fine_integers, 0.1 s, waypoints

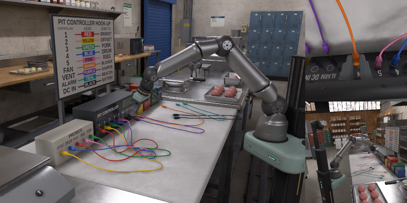R 657 -293 69, 29 -32 -90, 72 69 -1, 12. Camera 1083 930 478, -38 -89 -26, -92 39 1
65670,-29267,6901,10716,25038,-2531,1177

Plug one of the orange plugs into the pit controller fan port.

67839,-30120,5331,10702,24997,-2523,0
